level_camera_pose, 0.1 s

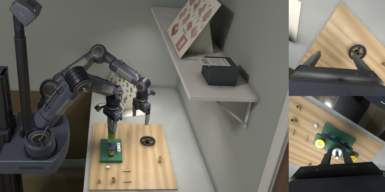R -93 1026 1559, 0 100 0, -62 0 79, 35. L 59 1079 1765, 0 100 0, 63 0 -78, 105. Base. Camera 1190, 4 47 88, 100 -8 0
R477756640500600500438500579035 L515770691500600500563500422105 B500500500

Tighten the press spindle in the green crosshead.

R477757640500600500408500540035
